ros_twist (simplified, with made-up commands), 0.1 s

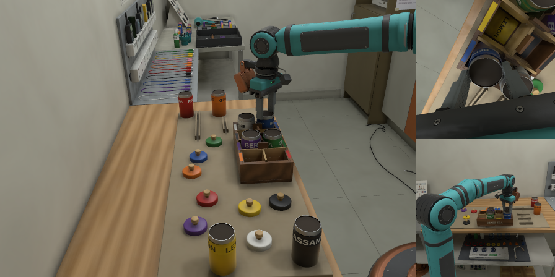R 672 -131 973, 0 0 -100, 45 89 0, 50. Camera 497 961 1466, 29 -84 -47, -95 -30 -5

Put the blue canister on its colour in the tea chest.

twist: {linear: {x: -0.001, y: 0.000, z: -0.005}, angular: {x: 0.00, y: 0.00, z: 0.00}}
gripper: {position: 0.063}
